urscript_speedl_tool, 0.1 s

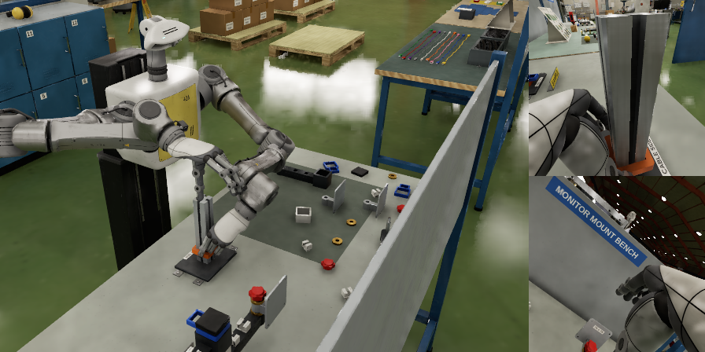R -95 595 972, 36 89 -28, 77 -45 -45, 104, tips 9 -10 133, 25 112 135, 6 113 135, -11 113 131. L -151 883 1130, -44 86 25, 46 -2 89, 36, tips 12 -13 134, 16 -81 135, 7 -48 68, -11 -47 60. Base. Camera 940, 1 50 87, 100 -1 0

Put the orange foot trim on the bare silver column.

speedl(in_tool([0.000, 0.000, 0.000, 0.00, 0.00, 0.00]), a=5) # right
rq_move(0) # right
set_thumb([0.000, 0.000, 0.000]) # right
set_index([0.000, 0.000, 0.000]) # right
set_middle([0.000, 0.000, 0.000]) # right
set_ring([0.000, 0.000, 0.000]) # right
speedl(in_tool([-0.038, -0.004, 0.064, 0.00, 0.00, 0.00]), a=5) # left
rq_move(204) # left
set_thumb([0.000, 0.000, 0.000]) # left
set_index([0.000, 0.000, 0.000]) # left
set_middle([0.000, 0.000, 0.000]) # left
set_ring([0.000, 0.000, 0.000]) # left
set_base([0.000, 0.000, 0.00])
